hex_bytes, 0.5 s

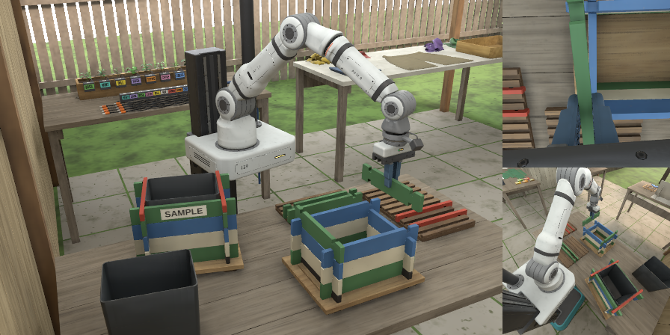R 373 608 1215, 0 100 0, -90 0 -44, 11. Base. Camera 880, -1 41 91, 100 3 0

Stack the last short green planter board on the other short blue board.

8738708288057FA895FF0800800800
